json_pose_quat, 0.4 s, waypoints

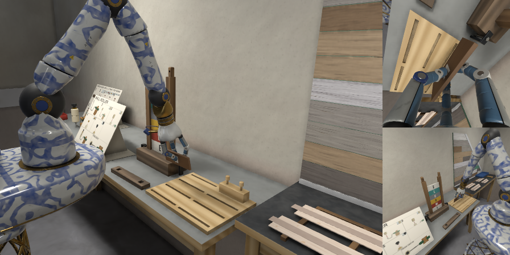R 478 -78 104, 29 -2 -96, 96 -2 30, 19, tips 0 -6 146, 20 12 147, -20 12 147. Base. Camera -173 -823 497, 67 69 -27, 72 -70 2
{"arm": {"position": [0.478, -0.078, 0.104], "rotation": [0.111, 0.708, 0.690, 0.101], "gripper": 0.019, "thumb": [0.000, -0.006, 0.146], "index": [0.020, 0.012, 0.147], "middle": [-0.020, 0.012, 0.147]}, "base": [0.000, 0.000, 0.000]}

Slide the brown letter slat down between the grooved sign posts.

{"arm": {"position": [0.511, 0.004, 0.249], "rotation": [0.242, 0.656, 0.666, 0.259], "gripper": 0.005, "thumb": [0.000, 0.008, 0.138], "index": [0.019, 0.000, 0.144], "middle": [-0.019, 0.000, 0.144]}}
